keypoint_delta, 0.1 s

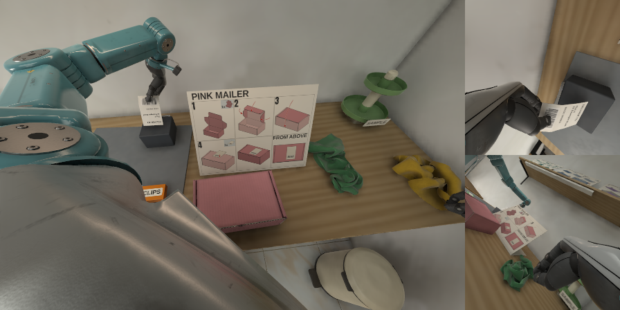R 527 371 117, -31 84 44, -48 -54 69, 0, tips 14 39 124, 21 48 125, 4 49 125. L -321 362 526, -56 64 -54, 10 -59 -80, 0, tips 14 -41 123, 21 -49 124, 4 -53 124. Base. Head 40 54. Camera 538, 0 81 58, 100 0 0

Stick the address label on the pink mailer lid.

R500500500t500503499i501502500m500501500 L501470490498508509498506510t506477489i498519490m501506497 B500500500
